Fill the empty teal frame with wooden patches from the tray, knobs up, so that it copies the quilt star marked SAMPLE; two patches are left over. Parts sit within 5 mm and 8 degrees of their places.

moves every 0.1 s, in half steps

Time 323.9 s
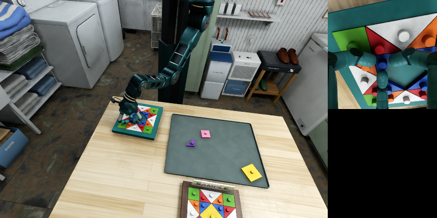C547 R460676393500600500579500562023t500480636i517510636m483510636e513641451

R500476500
R500452500
R500440500
R500448500
R500468500
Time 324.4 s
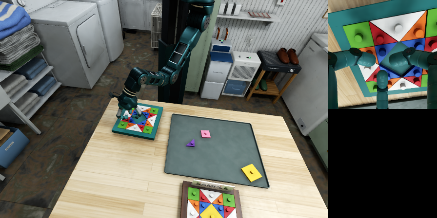C547 R460667393500600500579500562024t500480636i518510636m482510636e512638449

hold
hold
hold
B496500504
B485500515
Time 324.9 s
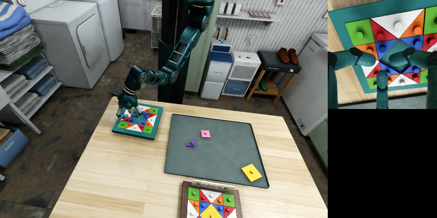C547 R462665392500600500578500563024t500480636i518510636m482510636e511638449

B470499529
R501498504 B455499538
B445499545
B440498553
B440498556
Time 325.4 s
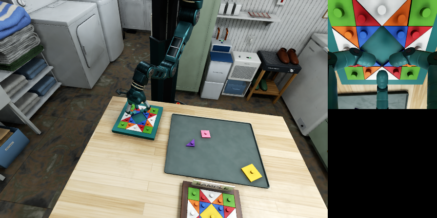C547 R471664401500600500565500576024t500480636i518510636m482510636e510638463

R503502497500498500500 B445499552
B455500542
B469500531
R501500497 B485501516
R500502496 B500501508
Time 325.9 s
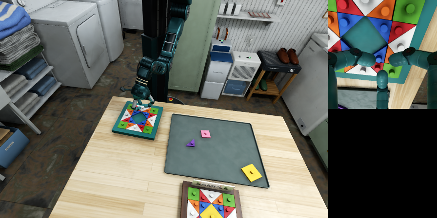C547 R474664408500600500555500583024t500480636i518510636m482510636e506638476

B513501513
B525502527
R506500498 B536503540
B545503549
R508500499 B553504554
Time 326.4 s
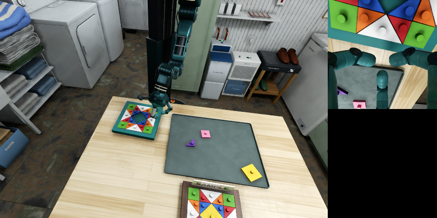C547 R498664396500600500547500588024t500480636i518510636m482510636e523638467

B560505561
B565505566
B570506568
B572506569
B572506570
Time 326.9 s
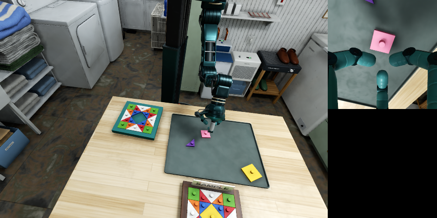C547 R563664377500600500525500597024t500480636i518510636m482510636e570638452

B570505567
R501498502 B567505564
B562504560
B554504554
R496498501 B546503545
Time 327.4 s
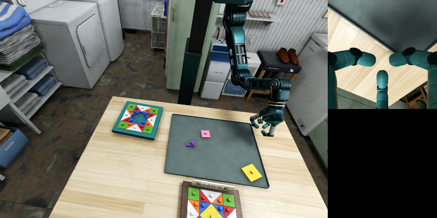C547 R634665374500600500500500600024t500480636i518510636m482510636e617638448

R494498500 B537502535
B527502523
R494498500 B516501513
R494498500 B505501502
B500501494
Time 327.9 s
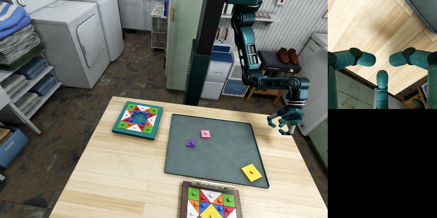C547 R651664375499600500494500600024t500480636i518510636m482510636e634638449

B500501488
B502501481
B503501471
R502502499500502500500 B503501462
R497500499 B504501454
